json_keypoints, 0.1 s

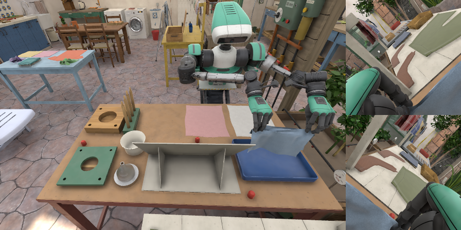R 701 42 203, 31 2 -95, 94 10 31, 0, tips 15 33 124, 19 46 124, 5 45 124, -12 47 121, -27 80 109. L 704 233 204, 30 -5 -95, -93 19 -31, 0, tips 11 -43 124, 21 -52 126, 4 -63 124, -12 -51 122, -28 -54 109. Base. Camera 1206 -295 696, -77 -5 -63, -3 100 -3
{"right": {"points": [663.4, 39.9, 317.3, 691.4, 40.8, 200.2, 710.3, 42.8, 206.5], "thumb": [15.4, 33.0, 123.8], "index": [19.3, 46.2, 124.1], "middle": [4.5, 44.7, 124.5], "ring": [-12.1, 46.6, 121.4], "little": [-27.2, 79.6, 109.2]}, "left": {"points": [667.1, 239.0, 318.0, 694.2, 235.2, 200.8, 712.9, 231.5, 206.9], "thumb": [11.3, -43.5, 124.3], "index": [21.1, -52.4, 126.2], "middle": [3.9, -62.6, 124.4], "ring": [-12.4, -51.3, 122.0], "little": [-27.7, -53.6, 109.4]}, "base": [0.0, 0.0, 0.000]}

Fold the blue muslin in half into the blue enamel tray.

{"right": {"points": [705.2, 37.1, 313.5, 743.3, 39.3, 199.3, 761.6, 41.2, 207.1], "thumb": [16.7, 46.4, 119.6], "index": [19.4, 38.2, 120.9], "middle": [4.1, 41.5, 123.0], "little": [-27.0, 79.5, 109.2]}, "left": {"points": [708.0, 240.9, 314.4, 745.0, 235.3, 199.9, 763.1, 231.6, 207.7], "thumb": [16.9, -60.5, 117.6], "index": [19.7, -38.9, 121.3], "middle": [4.7, -61.8, 124.0], "ring": [-12.4, -51.8, 122.1], "little": [-27.6, -53.6, 109.4]}}
